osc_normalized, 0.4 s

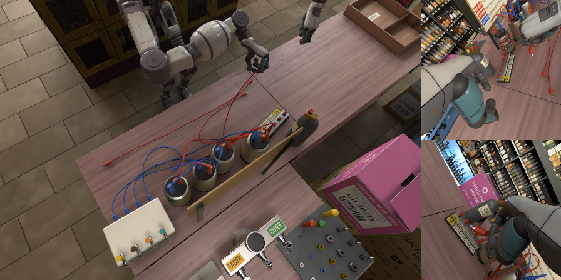R 733 113 242, 45 -31 -84, 86 40 31, 0, tips 24 47 133, 27 65 137, 9 56 78. L 738 385 322, 0 0 -100, -75 66 0, 11, tips 24 -36 133, 26 -80 135, 9 -55 93. Base. Camera 1218 -566 1184, -31 27 -91, 58 81 4

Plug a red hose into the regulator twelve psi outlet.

[0.455, 0.128, 0.168, -0.344, -0.222, 0.195, 1.00, 0.008, 0.042, -0.026, 0.009, -0.036, -0.032, 0.000, 0.000, 0.000, 0.000, 0.000, 0.000, 0.000, 0.000, 0.000, 0.82, 0.000, 0.000, 0.000, 0.000, 0.000, 0.000, 0.000, 0.000, 0.000, 0.000, 0.000, 0.000]
